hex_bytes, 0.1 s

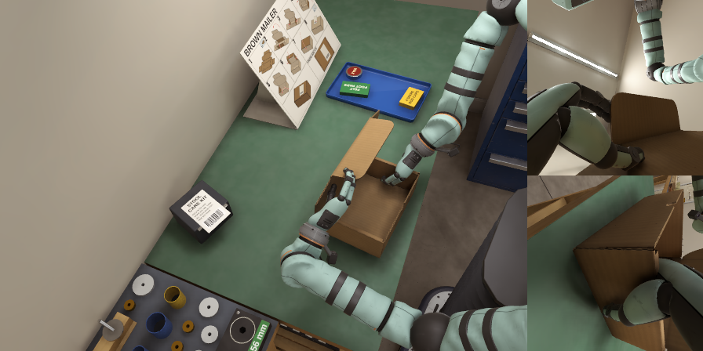R 215 975 673, -41 84 35, -58 6 -81, 4, tips 11 38 104, 17 55 104, 4 55 104. L 64 773 526, 21 8 98, -57 82 5, 49, tips 16 -11 105, 16 -72 105, 4 -72 105. Base. Camera 996, -11 81 58, 99 13 0

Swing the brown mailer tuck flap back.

800800800800800800FE88008008008008008008008008008508428027F37E48984BC7F18077FB800800800800800800800800800
